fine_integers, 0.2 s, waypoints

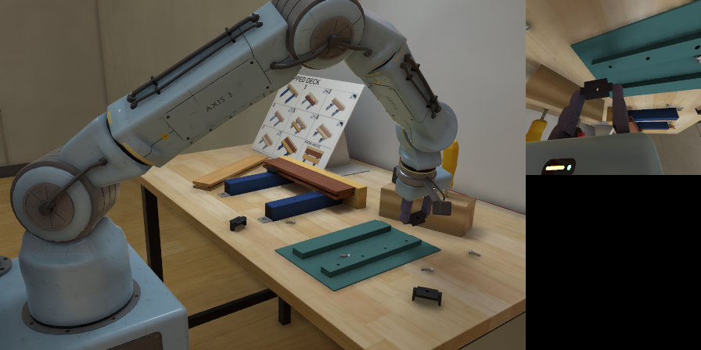R 648 -111 74, 14 22 -97, -99 13 -11, 43. Base. Camera -52 -665 431, 52 80 -31, 84 -55 0
64783,-11056,7403,-19179,21580,1082,4257,0,0,0

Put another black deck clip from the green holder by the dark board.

64396,-8961,8110,-20702,20356,-166,3342,0,7,-1
